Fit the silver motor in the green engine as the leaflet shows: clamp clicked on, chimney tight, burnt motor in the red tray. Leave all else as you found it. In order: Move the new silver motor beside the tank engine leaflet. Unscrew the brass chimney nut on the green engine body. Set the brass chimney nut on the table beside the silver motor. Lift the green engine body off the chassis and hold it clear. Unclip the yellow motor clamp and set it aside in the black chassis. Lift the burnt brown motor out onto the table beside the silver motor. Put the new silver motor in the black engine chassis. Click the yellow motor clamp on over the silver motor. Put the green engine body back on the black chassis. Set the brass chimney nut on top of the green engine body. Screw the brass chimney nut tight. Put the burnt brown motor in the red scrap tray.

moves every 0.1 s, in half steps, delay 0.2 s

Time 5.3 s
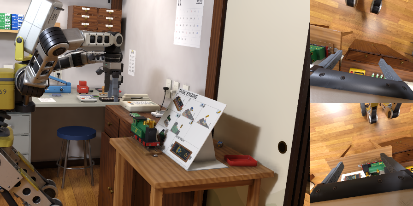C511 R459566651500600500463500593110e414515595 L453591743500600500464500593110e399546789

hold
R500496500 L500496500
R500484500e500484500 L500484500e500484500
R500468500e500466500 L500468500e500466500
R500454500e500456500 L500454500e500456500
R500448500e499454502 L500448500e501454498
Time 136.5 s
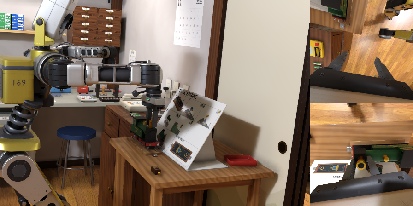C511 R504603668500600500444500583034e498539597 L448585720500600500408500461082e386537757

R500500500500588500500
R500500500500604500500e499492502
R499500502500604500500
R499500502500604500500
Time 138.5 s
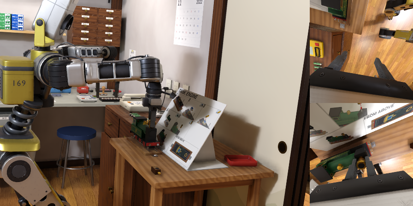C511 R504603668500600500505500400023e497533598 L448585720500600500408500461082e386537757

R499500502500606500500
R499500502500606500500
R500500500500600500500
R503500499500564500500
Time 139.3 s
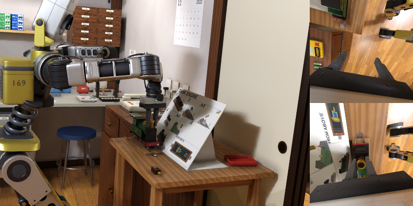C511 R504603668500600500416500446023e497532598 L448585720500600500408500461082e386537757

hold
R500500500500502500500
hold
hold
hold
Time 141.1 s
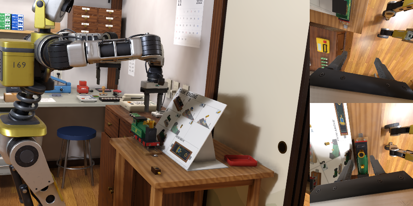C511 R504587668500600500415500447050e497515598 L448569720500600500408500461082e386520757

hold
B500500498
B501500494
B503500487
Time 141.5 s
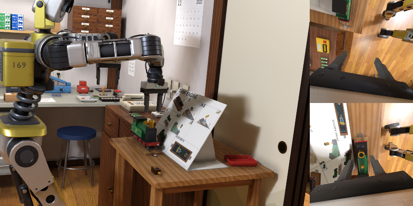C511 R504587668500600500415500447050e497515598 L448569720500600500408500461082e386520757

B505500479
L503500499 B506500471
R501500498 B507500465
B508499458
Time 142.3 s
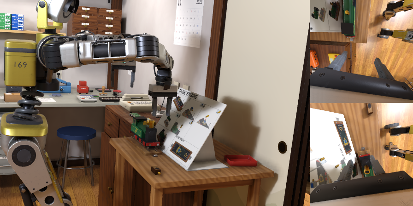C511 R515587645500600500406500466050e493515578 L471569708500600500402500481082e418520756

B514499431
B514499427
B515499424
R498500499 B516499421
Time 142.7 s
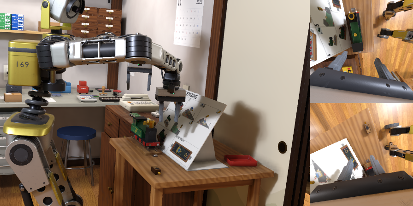C511 R521587620500600500401500486050e486515559 L491569691500600500400500502082e450520749

L501500498500502500500 B516499419
R501500498 B516498418
B516498418
B516499418
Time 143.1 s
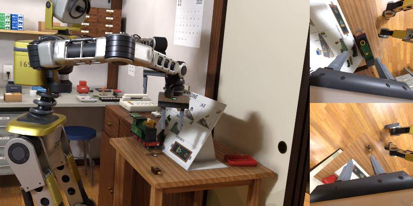C511 R521587589500600500401500511050e472515539 L510569665500600500404500527082e484520732

B516499418
B516499420
B516499422
B515499425
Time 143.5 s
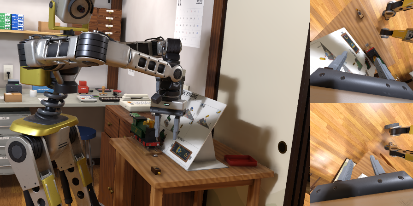C511 R514587559500600500406500535050e453515523 L522569636500600500414500550082e513520707

B514499428
B514499432
B513499437
B511500442
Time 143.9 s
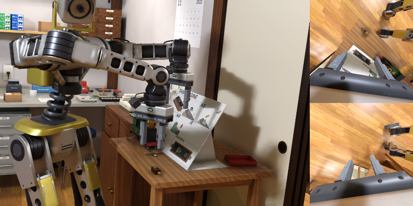C511 R501587535500600500417500555050e434515513 L526569608500600500427500568082e533520679

B510500448
L499498502 B509500454
R502500501 B508499460
B507499467
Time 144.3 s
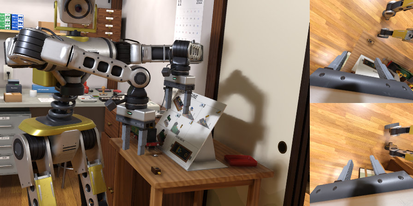C511 R489587520500600500427500568050e419515509 L525568588500600500439500579082e544520657

L499500502 B505500474
R501500503 B504500482
L501500503500498500500 B502500489
R502500501
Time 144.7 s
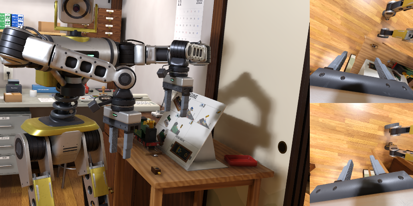C511 R481587513500600500433500574050e411515508 L523568577500600500446500584082e548520645

hold
hold
hold
L500500500
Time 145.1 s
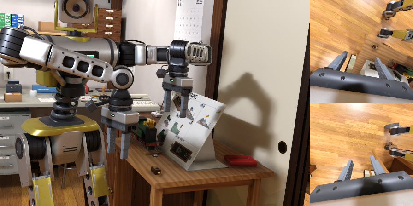C511 R481587512500600500433500574050e411515508 L523568577500600500446500584082e548520644

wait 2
L497514507500492500460
L493532516500482500460
L489552526500466500470
L485568535500450500500
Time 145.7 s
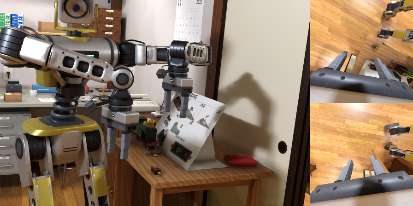C511 R481587512500600500433500574050e411515508 L522571578500600500442500582055e548522646

L482580540500436500500
L481586542500426500500
L481586542500422500500
L482584545500420500500
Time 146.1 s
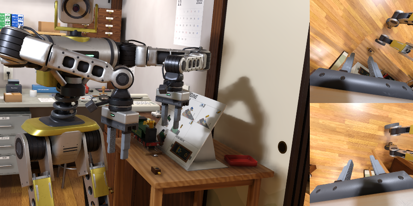C511 R481587512500600500433500574050e411515508 L519586586500600500414500552040e548529652

L482586545500420500500
L481586544500424500500e493528525
L482582540500436500500e493526521
L484574537498448499500e492526518
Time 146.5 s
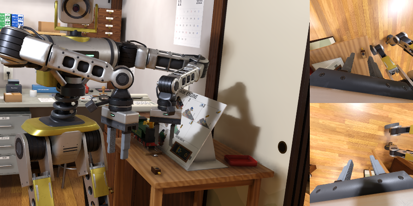C511 R481587512500600500433500574050e411515508 L515606595500600500400500494040e546536659

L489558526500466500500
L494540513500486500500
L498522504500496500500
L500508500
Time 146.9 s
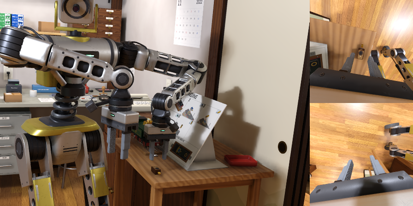C511 R481587512500600500433500574050e411515508 L512620602500600500408500462040e545541661

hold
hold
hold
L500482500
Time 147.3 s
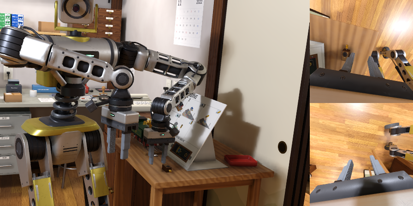C511 R481587512500600500433500574050e411515508 L512622602500600500408500461040e545541661

L500464500500500500540
L500444500500500500540
L500432500500500500540
L500438500500500500530
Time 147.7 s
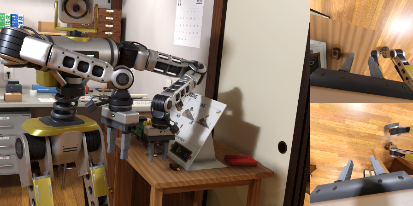C511 R481587512500600500433500574050e411515508 L512617602500600500408500461073e545538662

L500456500
L500478500
hold
L500500500
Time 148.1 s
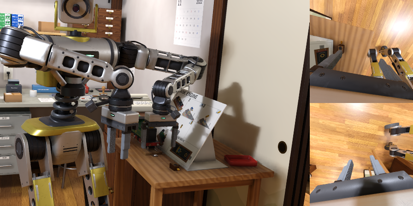C511 R481587512500600500433500574050e411515508 L512605602500600500408500461110e545535665

hold
hold
L500480500
L502462501
L504456502
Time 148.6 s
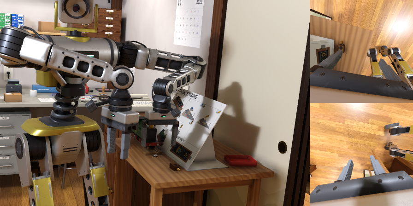C511 R481587512500600500433500574050e411515508 L512603602500600500408500461110e545534665

L508466506500500500460
L521494516500498500460
L538526528500498500460
L555552539500498500470
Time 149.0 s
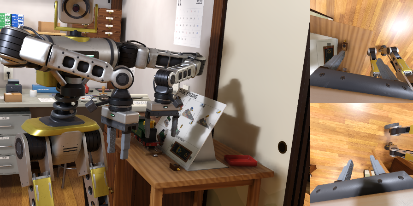C511 R481587512500600500433500574050e411515508 L514597604500600500408500460070e544532669

L562566547500496500500
L559576544500496500500
L548580534501496498500
L526568520
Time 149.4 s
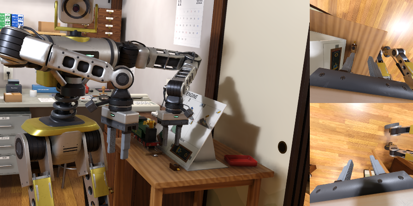C511 R481587512500600500433500574050e411515508 L527610613499600500409499458040e540532680

L508550508
L502526501
hold
L500502500
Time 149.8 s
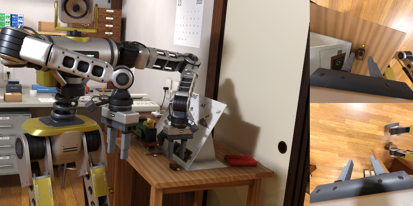C511 R481587512500600500433500574050e411515508 L530622616500600500410500457040e540534679

hold
hold
hold
L500516500
L500534500e508504482
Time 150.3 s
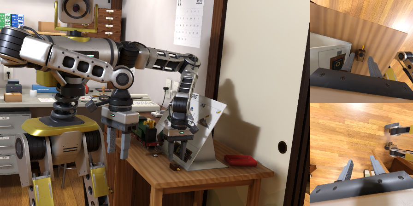C511 R481587512500600500433500574050e411515508 L530622616500600500410500457040e540534679

L500536500e507506484
L503528499
L500518500
hold
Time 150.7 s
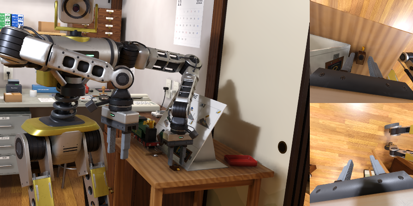C511 R481587512500600500433500574050e411515508 L530628616500600500410500457040e541536676

L500502500
L500500500500498500460
L500500500
hold
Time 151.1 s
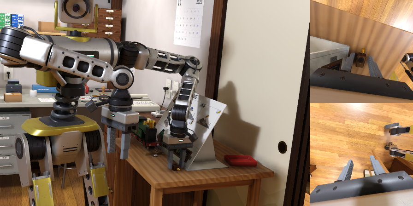C511 R481587512500600500433500574050e411515508 L530630616500600500410500457040e541537675

hold
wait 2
L500482500
L504460502
L513436506
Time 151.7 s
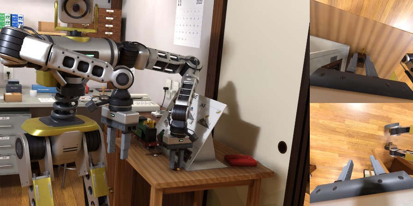C511 R481587512500600500433500574050e411515508 L530630616500600500410500457023e541536676

L525418509
L534406513
L539404515
L541404516
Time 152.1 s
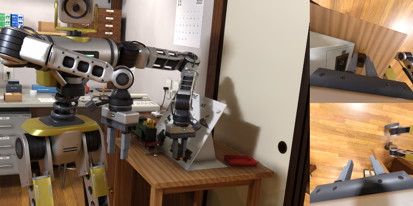C511 R481587512500600500433500574050e411515508 L534614617500600500410500457023e538530685

L541402516
L541402516
L541404516
L541404516
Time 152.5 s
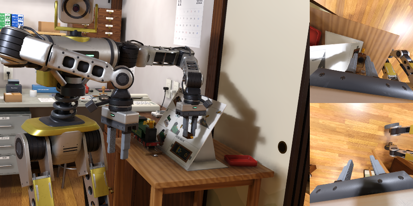C511 R481587512500600500433500574050e411515508 L543593621500600500410500457023e533526692

L541404516
L549410522
L560420529
L571438538
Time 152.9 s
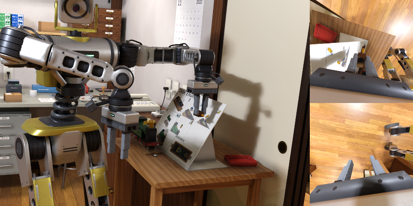C511 R481587512500600500433500574050e411515508 L552571624500600500410500457023e532525693

L580454546
L589472550
L592488549
L588510548
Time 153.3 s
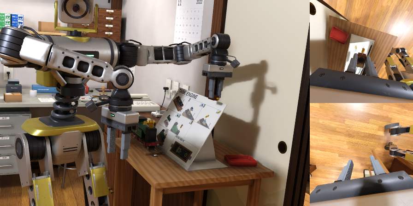C511 R481587512500600500433500574050e411515508 L569558633500600500410500457023e533524692

L583532545
L565562535
L545588527
L535602520
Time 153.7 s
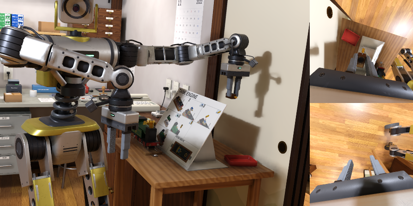C511 R481587512500600500433500574050e411515508 L587562643499600500410499456023e535525689

L529604517
L526606516
L527606514
L525606513
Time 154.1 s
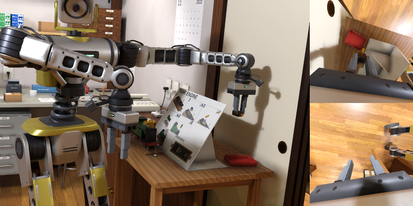C511 R481587512500600500433500574050e411515508 L595584647500600500410500457023e536527688

Re499500502 L522606510e518514469
L520602509
L518592508
L508576506
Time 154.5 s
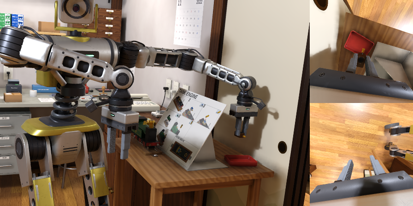C511 R481587512500600500433500575050e411515508 L600607650500600500410500457023e540530681

L501552503
L500526500
hold
hold
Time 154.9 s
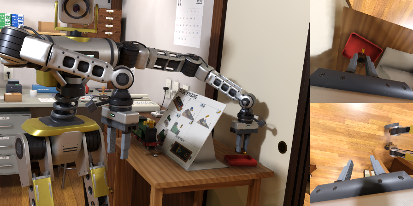C511 R481587512500600500433500574050e411515508 L602621651500600500410500456023e542535676

hold
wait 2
Le501494498
Le505488493
hold
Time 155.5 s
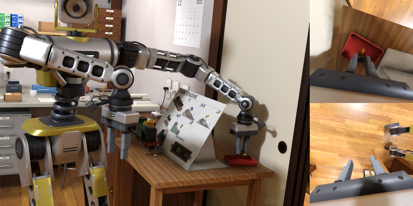C511 R481587512500600500433500574050e411515508 L602621651500600500410500457023e542534675

L500500500e502488495
Le503484493
hold
hold
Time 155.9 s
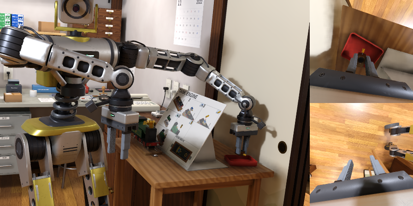C511 R481587512500600500433500574050e411515508 L602622651500600500410500457023e543531674

hold
L502510496
L501522492
L501528492
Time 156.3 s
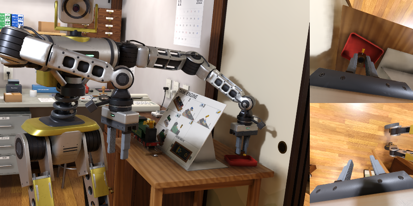C511 R481587512500600500433500574050e411515508 L602622651500600500410500456023e543532673

L502526496
L501522498
L500516500
L500508500
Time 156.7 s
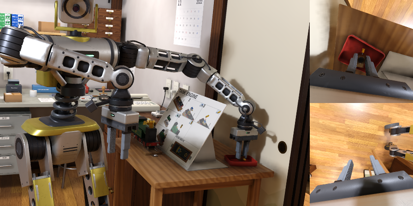C511 R481587512500600500433500574050e411515508 L602628650500600500410500456023e544535669

hold
hold
L500502500500500500514
hold
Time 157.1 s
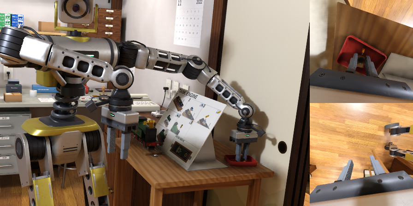C511 R481587512500600500433500574050e411515508 L602629649500600500410500457023e544535669

hold
hold
L500490500e502490501
L500472500e500480511
L500448500e492470527
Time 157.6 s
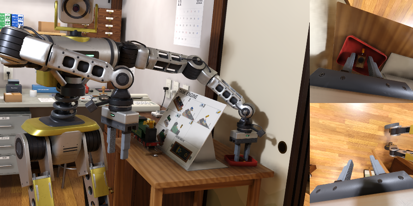C511 R481587512500600500433500574050e411515508 L602629649500600500410500457037e544534669

L497426501
L494410499
L486400498
L483396499
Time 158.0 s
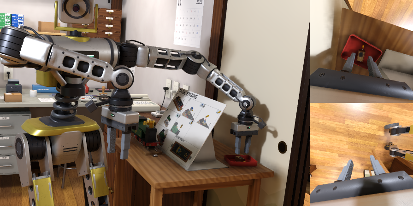C511 R481587512500600500433500574050e411515508 L602616649500600500410501457037e542528677

L484398497
L486414498
L487436499
L492462499
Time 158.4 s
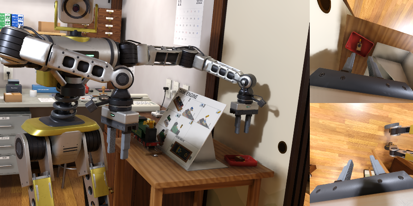C511 R481587512500600500433500574050e411515508 L598594649501600500410501457037e537526686

L498484499
hold
hold
hold
